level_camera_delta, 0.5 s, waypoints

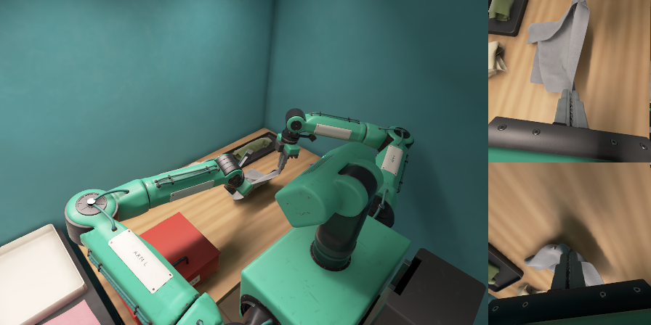R 176 710 917, -14 99 -2, 33 3 -94, 2. L 26 704 760, 28 83 49, 69 18 -70, 2. Base. Camera 841, 2 61 79, 100 -3 0

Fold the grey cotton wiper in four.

R533552450500485495501 L538555446507501507501 B500500500
